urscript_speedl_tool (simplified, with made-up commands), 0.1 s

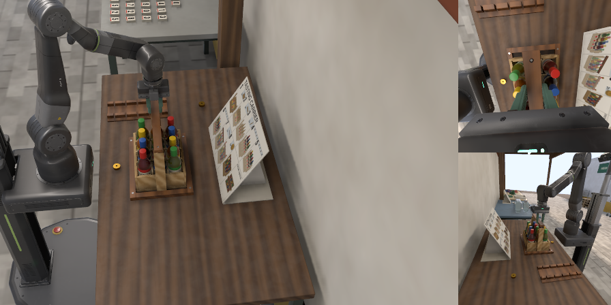R -227 1261 1469, 0 100 0, 99 0 16, 29. Base. Camera 1500, 3 71 70, 100 -4 0

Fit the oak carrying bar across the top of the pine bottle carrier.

speedl(in_tool([0.004, -0.002, 0.026, 0.00, 0.00, 0.00]), a=5)
rq_move(255)
set_base([0.000, 0.000, 0.00])
